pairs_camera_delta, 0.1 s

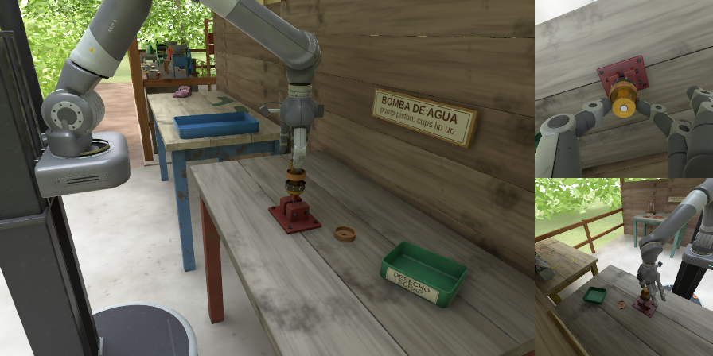R 81 -52 929, -1 92 40, -2 -40 92, 38, tips 0 -32 175, 30 103 172, 0 29 177, -30 103 172. Camera 1334, 1 -92 -40

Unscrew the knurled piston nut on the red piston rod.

position x=+1 y=+0 z=+0 rotation rx=-0.7 ry=+24.7 rz=+10.4 grip=+1 thumb thumb_x=+0 thumb_y=-1 thumb_z=+1 index index_x=+0 index_y=+15 index_z=-10 middle middle_x=+0 middle_y=+1 middle_z=+1 ring ring_x=+0 ring_y=+17 ring_z=-12
